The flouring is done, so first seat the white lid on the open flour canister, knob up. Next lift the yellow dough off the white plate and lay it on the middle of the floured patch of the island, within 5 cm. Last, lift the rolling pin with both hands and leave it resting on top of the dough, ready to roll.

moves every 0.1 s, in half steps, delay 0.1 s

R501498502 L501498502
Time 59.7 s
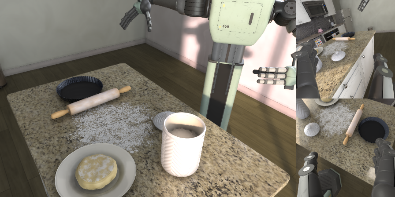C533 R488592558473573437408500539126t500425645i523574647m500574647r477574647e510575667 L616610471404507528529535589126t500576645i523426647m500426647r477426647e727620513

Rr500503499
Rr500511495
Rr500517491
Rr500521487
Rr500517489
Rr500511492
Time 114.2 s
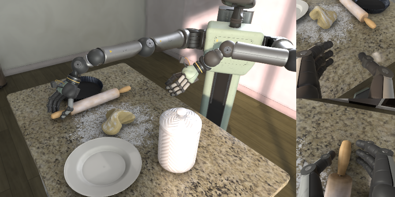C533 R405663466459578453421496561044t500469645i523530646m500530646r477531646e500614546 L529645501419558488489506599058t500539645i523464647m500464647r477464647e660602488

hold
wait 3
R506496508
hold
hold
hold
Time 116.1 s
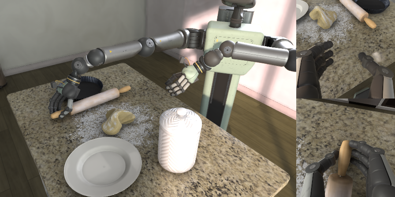C533 R405663467459578453421496562024t500479645i523517647m500521647r477514646e500613546 L529645501419558488489506599058t500539645i523464647m500464647r477464647e660602488

Rt500517494i500490497m500487496
Rt500516494i500489496r500498499
Rr500498499
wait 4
R508496504
hold
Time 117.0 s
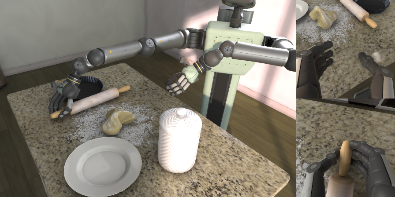C533 R405663467459578453422496562023t500480645i523517647m500521647r477512644e500613546 L529645501419558488489506599058t500539645i523464647m500464647r477464647e660602488

hold
hold
R513500518500508500500e480470527
R524502529500516500500e463450559
R541500536502520499500e456456578 L503498503
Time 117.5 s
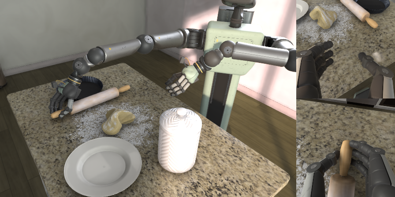C533 R406663468456577454424496565023t500481645i523517647m500521647r477512644e499610549 L530645501419558488489506599058t500539645i523464647m500464647r477464647e660602488

R549500543502526499500m500486495e459474576
R551498543502530499500
R555498538502532499500
R554498533502534499500t500513495i500492497m500485494r500495498
R553498529502534499500
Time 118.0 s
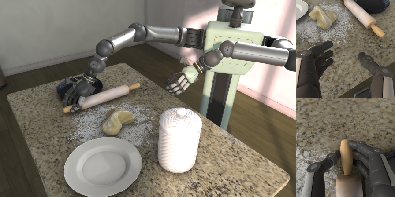C533 R417662478446578467444496583021t500482644i523515646m500521648r477514645e489602569 L529645501419558488489506599058t500539645i523464647m500464647r477464647e660602488

R553498526502534499500
R552496525500534500500
R547496519500530500500
R540496514502526499500e519486466
R529496510502520499500
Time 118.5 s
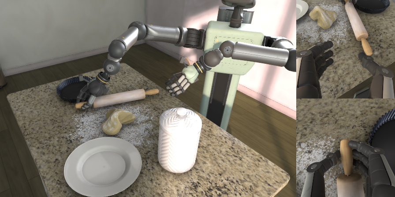C533 R430662485439578486472496596021t500482644i523515646m500521647r477514645e490599567 L529645501419558488489506599058t500539645i523464647m500464647r477464647e660602488

R515496506
R505496503
hold
Ri500494499
hold
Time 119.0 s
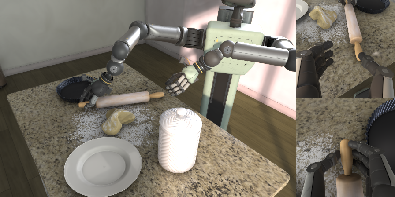C533 R432662486438578489476496597021t500481644i523515646m500521647r477513645e491598566 L529645501419558488489506599058t500539645i523464647m500464647r477464647e660602488

hold
R502496499
R499496498
R500496500
hold
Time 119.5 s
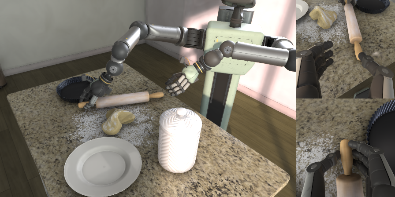C533 R432662485438578489476495597021t500482644i523515646m500521647r477513645e491598565 L529645501419558488489506599058t500539645i523464647m500464647r477464647e660602488

hold
hold
L493512511500498500500t500497500i500503500m500503500r500503500
L484526521500494500500t500495500i500505500m500505500r500505500
Rt500512496m500485494r500494497 L475538529498492501500t500495500i500505500m500505500r500505500
L470542533498492501500t500495500i500504500m500504500r500504500
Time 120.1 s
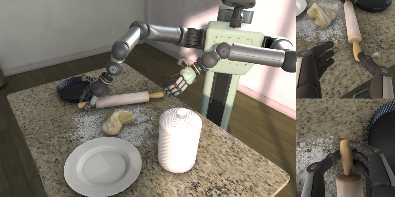C533 R432662485438578488476496597021t500481644i523515646m500521647r477513645e491598565 L526650505420557485486506599051t500536645i523467647m500467647r477467647e655605489

L471546534500492500500
L472544531500490500500t500490498i500506499m500506499r500506499
L478534526500492500500t500499500i500501500m500501500r500501500
L485524520500496500500t500499500
L493512511t500502501
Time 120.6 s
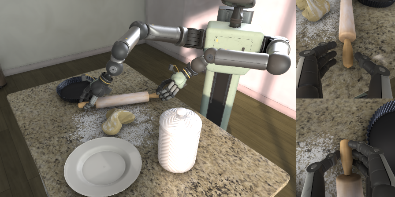C533 R432662485438578488476496597022t500481645i523514646m500520647r477513645e491598565 L518661512421558480479506598042t500530645i523471647m500471647r477471647e644609493

hold
Lt500501500
hold
Lt500498500i500502500m500502500r500502500
Lt500494500i500506500m500506500r500506500
Lt500491500i500509500m500509500r500509500
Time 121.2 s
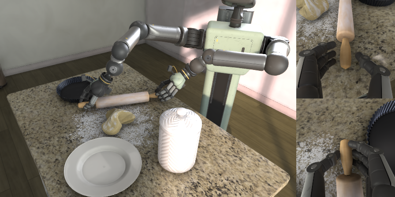C533 R432662485438578488476496597022t500481645i523514646m500520647r477513645e491598565 L518662512421558480479506598043t500531645i523470647m500470647r477470647e643610493

Lt500489500i500511500m500511500r500511500
Lt500488500i500511500m500511500r500511500
Lt500495499i500503499m500503499r500503499
Lt500491497i500504498m500505498r500504498
Lt500487495i500505498m500508497r500505498
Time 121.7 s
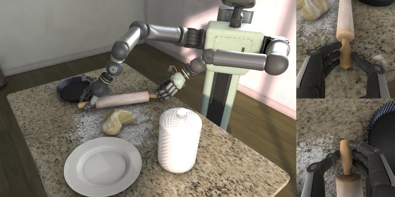C533 R432662485438578488476496597022t500481645i523514646m500520647r477513645e491598565 L518662512421558480479506598023t500521645i523483647m500480648r477483647e643610493

Lt500488495i500505498m500509497r500505498
Lt500487495i500505499m500512497r500506499
L504498502m500512496r500506498
Lt500487495m500513496
Li500502500r500507498
